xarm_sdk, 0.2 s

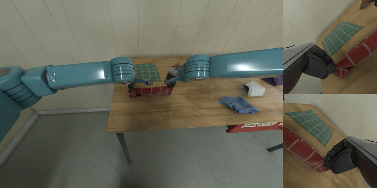R 615 -149 882, 13 1 -99, 99 6 13, 0, tips 17 44 122, 22 58 125, 5 58 125. L 601 50 881, 13 0 -99, -99 -6 -13, 0, tips 18 -46 122, 22 -59 125, 5 -51 122. Base. Head 0 45. Camera 210 0 1227, 71 0 -71, 0 -100 0
right.set_servo_cartesian([614.6, -149.1, 881.9, 172.5, 0.0, 93.7])
right.set_gripper_position(0)
right.move_thumb(17.2, 44.2, 121.9)
right.move_index(21.5, 58.0, 125.0)
right.move_middle(4.9, 57.9, 125.2)
left.set_servo_cartesian([600.6, 49.6, 881.2, -172.7, -0.2, -86.3])
left.set_gripper_position(0)
left.move_thumb(18.1, -46.2, 122.0)
left.move_index(21.6, -59.2, 125.4)
left.move_middle(4.9, -50.9, 121.6)
base.move(0.0, 0.0, 0.0)
head.move(0.0, 44.9)

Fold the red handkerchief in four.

right.set_servo_cartesian([599.1, -151.0, 871.0, 171.0, 0.1, 93.7])
right.move_thumb(19.3, 72.3, 106.1)
right.move_index(19.4, 34.4, 113.6)
right.move_middle(4.7, 45.9, 119.4)
left.set_servo_cartesian([584.9, 48.7, 870.2, -171.7, 0.0, -86.3])
left.move_thumb(20.2, -74.6, 105.5)
left.move_index(19.4, -33.4, 113.2)
left.move_middle(5.1, -47.0, 119.5)
base.move(0.0, -0.1, 0.0)
